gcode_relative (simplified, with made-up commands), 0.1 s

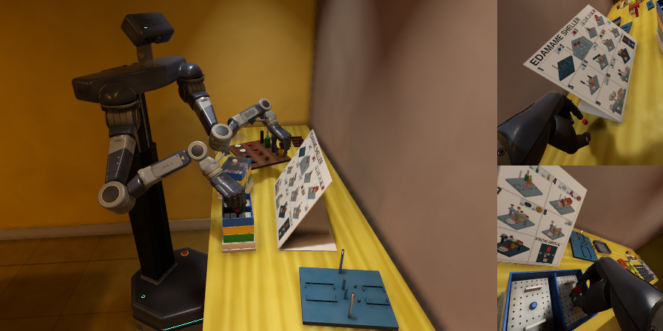R 536 -202 150, 13 0 -99, 98 -16 13, 4, tips 15 34 124, 16 60 125, 7 45 63, -10 43 56, -22 42 51. L 494 299 136, 12 -7 -99, -94 32 -13, 15, tips 15 -25 124, 15 -68 126, 7 -43 75, -10 -40 66, -21 -39 60. Base. Camera 998 -1000 795, -41 79 -46, 89 45 -2

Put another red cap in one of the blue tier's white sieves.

T1 G91 G1 X0.0 Y0.0 Z0.0 A0.0 B0.0 C0.0 S0.0
T2 G91 G1 X14.4 Y8.3 Z-10.1 A0.2 B-0.2 C-1.4 S15.9
